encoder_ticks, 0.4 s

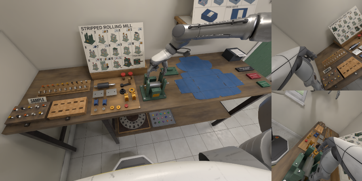R joints 87 70 -91 107 131 -50 -52, 572 -206 164, -9 1 -100, 0 100 0, 56, tips 11 2 134, 16 101 136, 7 47 80, -11 43 71. L joints -2 90 48 122 95 -97 32, 435 517 445, 0 0 -100, -100 0 0, 104, tips 9 10 133, 25 -112 135, 6 -113 135, -11 -113 131. Torso joints 718. Base. Head -9 51. Camera 129 -11 602, 61 -10 -78, -16 -99 0
3038,2844,1016,3267,3540,1482,1458,56,11,2,134,16,101,136,7,47,80,-11,43,71,2022,3066,2592,3440,3125,942,2411,104,9,10,133,25,-112,135,6,-113,135,-11,-113,131,718,0,0,2048,1945,2632

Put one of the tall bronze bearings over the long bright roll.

3049,2851,1029,3267,3549,1462,1466,56,10,2,134,16,100,136,7,47,80,-11,44,71,2022,3067,2592,3440,3125,942,2411,104,9,10,133,25,-112,135,6,-113,135,-11,-113,131,718,0,0,2048,1945,2632
